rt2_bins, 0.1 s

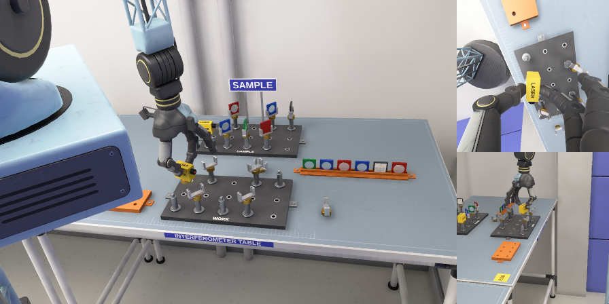R 363 430 169, 5 3 -100, 86 51 5, 20, tips 0 -23 175, 30 94 176, 0 20 177, -30 95 176. Base. Camera 131 -454 737, 33 79 -52, 90 -43 -10

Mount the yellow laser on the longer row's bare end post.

0 120 134 125 128 128 144 246 128 128 128 128 128 128 128 128 128 128 128 128 128 128 128
